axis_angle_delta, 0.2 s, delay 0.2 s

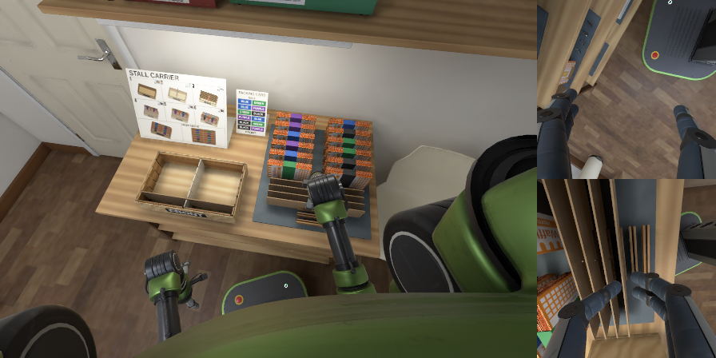R 367 -249 122, -1 1 -100, -91 41 1, 13, tips 0 -16 145, 12 15 147, -12 15 146. L 223 236 -14, 17 2 -98, -98 -10 -17, 126, tips 0 75 145, 12 -74 147, -12 -74 147. Base. Head -15 62. Camera 92 -17 904, 45 -12 -88, -26 -97 0

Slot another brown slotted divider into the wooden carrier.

right position: -1.6 -4.7 -1.2; rotation: -0.85 -0.53 -0.05 0.7; gripper: 1.4; thumb: 0.0 0.0 0.0; index: 0.0 0.0 0.0; middle: 0.0 0.0 0.0
left position: 0.0 0.0 0.0
base: 0.0 0.0 0.0
